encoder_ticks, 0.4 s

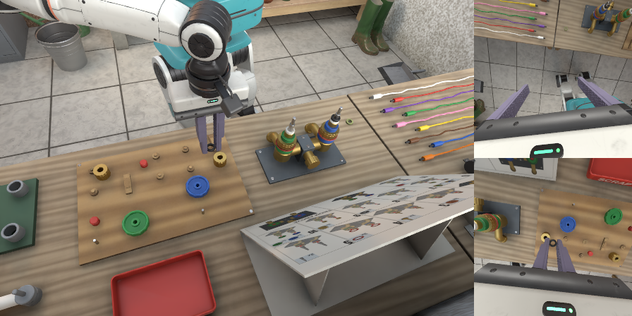R joints 109 54 -109 102 -80 84 -118, 463 -281 949, 0 0 -100, -28 -96 0, 19. L joints 144 50 -106 108 131 -105 59, 341 228 1179, 0 0 -100, 0 -100 0, 128. Torso joints 354. Base. Camera 771 -459 1429, -43 36 -83, 57 82 6
3283,2660,808,3207,1134,3005,706,19,3690,2616,842,3279,3537,858,2716,128,354,0,0,2048

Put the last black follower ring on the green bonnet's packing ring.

3318,2486,848,3076,1214,3054,746,0,3690,2616,842,3280,3537,859,2717,128,354,0,0,2048
